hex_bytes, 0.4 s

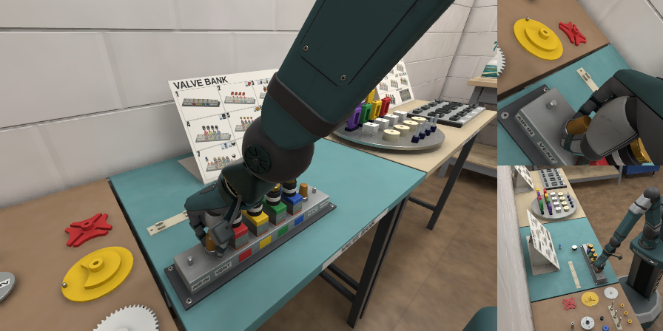R -70 308 289, 0 100 1, -78 -1 62, 10, tips 16 28 124, 15 62 125, 7 44 64. Base. Camera 360, -1 47 88, 100 2 0

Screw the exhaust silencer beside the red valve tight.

800800800800800800D197BD7338248168BF82880280C828800800800
